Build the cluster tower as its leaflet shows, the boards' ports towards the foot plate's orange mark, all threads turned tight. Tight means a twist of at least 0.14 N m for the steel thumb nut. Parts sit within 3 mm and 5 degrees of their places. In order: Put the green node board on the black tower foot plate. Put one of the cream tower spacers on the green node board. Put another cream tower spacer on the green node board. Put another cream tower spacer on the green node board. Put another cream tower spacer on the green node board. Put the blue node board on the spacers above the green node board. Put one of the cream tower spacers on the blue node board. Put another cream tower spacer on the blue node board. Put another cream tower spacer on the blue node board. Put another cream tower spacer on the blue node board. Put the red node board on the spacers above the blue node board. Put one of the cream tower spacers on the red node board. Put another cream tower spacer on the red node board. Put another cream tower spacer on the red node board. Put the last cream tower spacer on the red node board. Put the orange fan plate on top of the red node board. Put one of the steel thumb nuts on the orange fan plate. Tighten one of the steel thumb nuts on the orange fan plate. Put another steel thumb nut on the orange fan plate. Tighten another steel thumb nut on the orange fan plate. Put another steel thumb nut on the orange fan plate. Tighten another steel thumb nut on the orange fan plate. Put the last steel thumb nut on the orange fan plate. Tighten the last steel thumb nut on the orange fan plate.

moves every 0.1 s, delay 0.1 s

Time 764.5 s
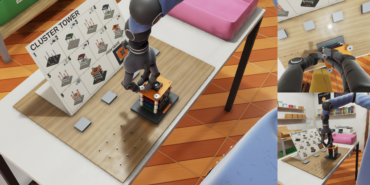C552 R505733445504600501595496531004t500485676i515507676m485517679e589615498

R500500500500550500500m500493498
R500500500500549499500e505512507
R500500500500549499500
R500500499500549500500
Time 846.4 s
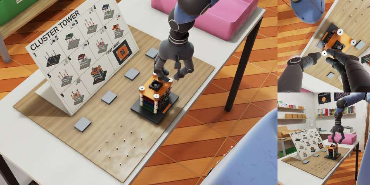C552 R532730454497600507400497503009t500484677i515515678m485514678e622607499

R499499499496472496500t500505498i500496498m500496498e504504503
R499500500496463496500t500501500i500498500m500499500
R498500499498457497500e498500500
R498499499500454499500
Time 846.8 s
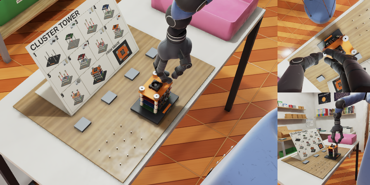C552 R531730454501600501411501454003t500486676i515512678m485512678e622608499

R498498499501453500500e500497498
R499499500500453500500
R499499500500452500500e502498498
R499499500501452500500
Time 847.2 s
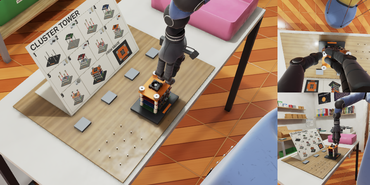C552 R531730454500600501455501411004t500486677i515512678m485512678e622606498

R498498498501452500500
R498498498500452500500e503499500
R498499499500452500500
R499499498501452501500e504498499
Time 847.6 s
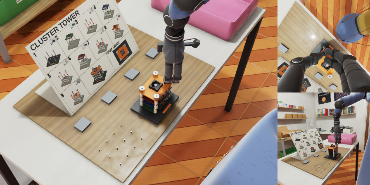C552 R530730454500600501533501406004t500486677i515512678m485512678e621605498

R499499498501452501500
R499498498500452500500e504499499
R499499498500452500500
R499499497500452500500e503499500
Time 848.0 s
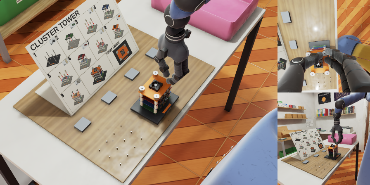C552 R530730454499600501582501443004t500486677i515512678m485512678e622604497

R499499497500452500500
R499499497501452501500e503498499
R500499497501452501500
R501498497500452500500e503499499
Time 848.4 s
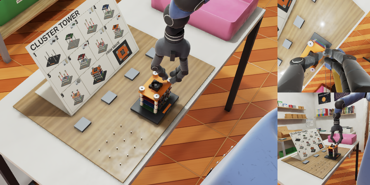C552 R530730453498600500598502520004t500486677i515512678m485512678e622602496

R500499498500452500500
R500499498500452500500e502498499
R501499498500452500500
R501498498500452500500e502498499
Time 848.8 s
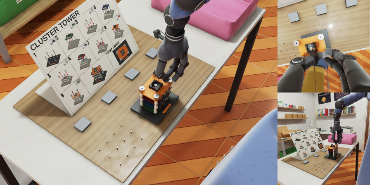C552 R530730453499600499561502579004t500486677i515512678m485512678e622601495

R501499498501452500500
R501499498501452501500e501497498
R501499498500452500500
R501498499500452500500e501497498
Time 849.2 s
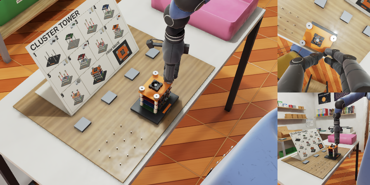C552 R531730453500600499502501600004t500486677i515512678m485512678e622599494

R500501499500459500500
R500504499500469500500
R500506499500481500500
R500507498
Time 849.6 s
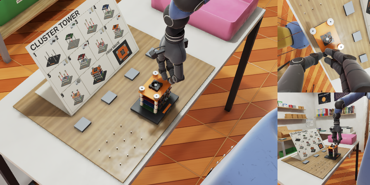C552 R531731453501600499450501587003t500486677i515512678m485511677e621599494

R500507497m500503502
hold
R500506497m500505504
Rm500507505
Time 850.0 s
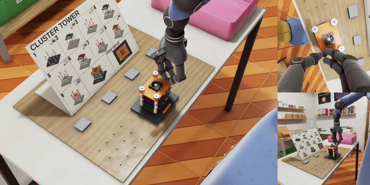C552 R531731453501600500447501585001t500486677i515512678m485508675e620599494

Rm500509506
R500505497m500511507
Rm500513507
R500505497499503500500m500514507
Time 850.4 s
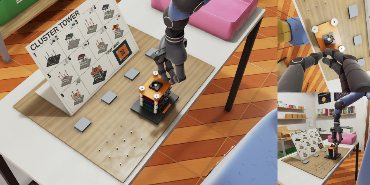C552 R531732453501600500447501585001t500486677i515512678m485506675e620599494

R500505497499513500500m500515508e502505503
R499506497499524501500m500516508e503506503
R499506497500536501500m500517508
R498506498499544500500m500518508
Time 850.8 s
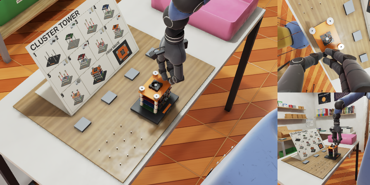C552 R531731453500600500476500597002t500486677i515512678m485508676e620599494

R498507498499548500500m500519508e502513509
R498507499499549501500m500519508e504511507
R499507499500549501500m500520508e504511507
R499507499499549501500m500520508e504512507
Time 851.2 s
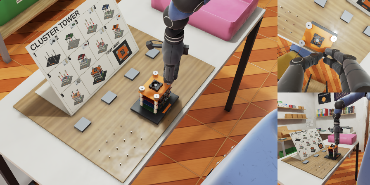C552 R530731453500600499537501593002t500486677i515512678m485509677e621601495

R499508499499548500500m500521508e502511507
R500508500500548500500e501511507
R500508499500548500500m500521508e502511508
R500508499500548501500m500522508e502511507
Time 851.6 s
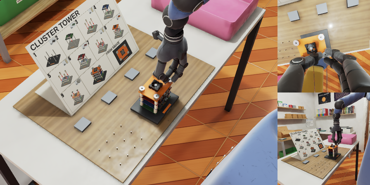C552 R529731453499600500592501540003t500486677i515512678m485511677e621602496

R501508499500549501500e501510506
R502508499500549500500e501510506
R502508498500548500500m500522508e500510506
R502508498500548500500e499509505
